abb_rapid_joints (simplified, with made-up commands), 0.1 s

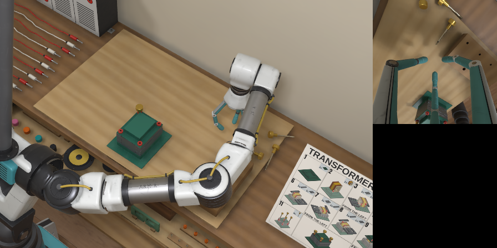R joints 126 58 -98 73 -82 102 6, 647 -387 917, 1 2 -100, -99 -16 -2, 42, tips 0 -27 200, 24 13 199, -24 14 200. Torso joints 164. Base. Camera -334 -824 2343, 51 31 -80, 60 -80 6
MoveAbsJ [126.3,57.9,-98.0,73.2,-81.7,101.7,6.2], v10, fine, tool0;
g_MoveTo 41.8;
Set_thumb [0.0,-27.5,199.8];
Set_index [23.7,13.2,199.5];
Set_middle [-23.7,13.7,199.6];
Set_torso [163.8];
Set_base [0.0,0.0,0.0];

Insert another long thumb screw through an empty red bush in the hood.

MoveAbsJ [124.0,56.5,-98.3,61.8,-84.5,99.5,-4.1], v500, fine, tool0;
g_MoveTo 42.3;
Set_thumb [0.0,-27.5,200.0];
Set_index [24.0,13.3,199.5];
Set_middle [-23.6,13.8,199.3];
Set_base [0.0,0.1,0.0];
